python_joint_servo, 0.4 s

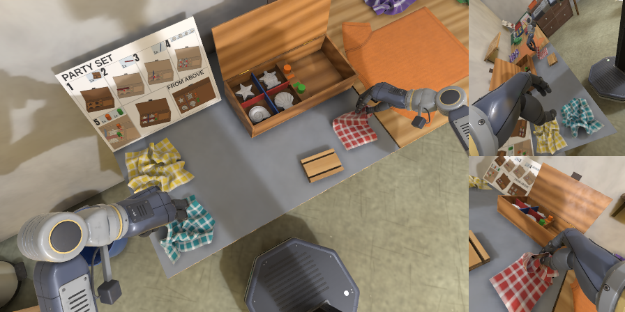R joints 83 46 -77 69 96 -55 -53, 509 -382 97, 16 33 -93, 91 32 27, 0, tips 16 39 126, 24 51 126, 9 51 128, -10 43 56, -22 41 51. L joints 67 79 -68 87 113 -96 -65, 431 276 323, 1 0 -100, -1 100 0, 40, tips 14 -20 124, 24 -74 125, 7 -74 125, -10 -40 66, -22 -39 60. Torso joints 644. Base. Camera 303 174 946, 29 -14 -95, -47 -88 -1
right.servo_j([1.455, 0.803, -1.346, 1.197, 1.673, -0.967, -0.925])
right.gripper.move(0.000)
right.move_thumb(0.016, 0.039, 0.126)
right.move_index(0.024, 0.051, 0.126)
right.move_middle(0.009, 0.051, 0.128)
right.move_ring(-0.010, 0.043, 0.056)
right.move_little(-0.022, 0.041, 0.051)
left.servo_j([1.164, 1.385, -1.195, 1.525, 1.966, -1.683, -1.126])
left.gripper.move(0.040)
left.move_thumb(0.014, -0.020, 0.124)
left.move_index(0.024, -0.074, 0.125)
left.move_middle(0.007, -0.074, 0.125)
left.move_ring(-0.010, -0.040, 0.066)
left.move_little(-0.022, -0.039, 0.060)
torso.move(0.644)
base.move(0.000, 0.000, 0.000)

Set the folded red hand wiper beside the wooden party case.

right.servo_j([1.657, 0.625, -1.373, 1.255, 1.718, -0.933, -1.133])
right.move_thumb(0.017, 0.059, 0.119)
right.move_index(0.022, 0.043, 0.123)
right.move_middle(0.005, 0.040, 0.122)
right.move_little(-0.021, 0.041, 0.052)
left.servo_j([1.163, 1.386, -1.195, 1.524, 1.966, -1.683, -1.127])
left.move_thumb(0.015, -0.020, 0.124)
left.move_little(-0.021, -0.039, 0.060)
